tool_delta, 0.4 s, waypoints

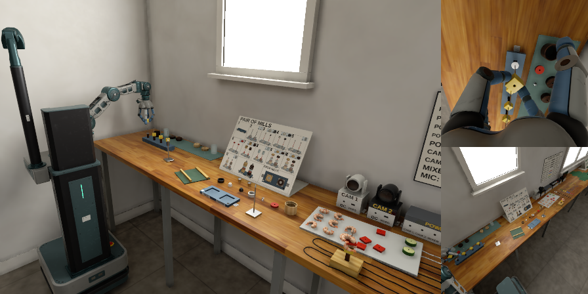R -569 532 2150, 0 100 0, 99 0 17, 24, tips 0 -22 157, 106 0 151, 0 21 157, -107 0 151. Base. Camera 1558, 1 33 94, 100 -2 0

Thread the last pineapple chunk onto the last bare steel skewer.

R501501538499501500485t500503499i500500500m500494497r500500500 B500500500
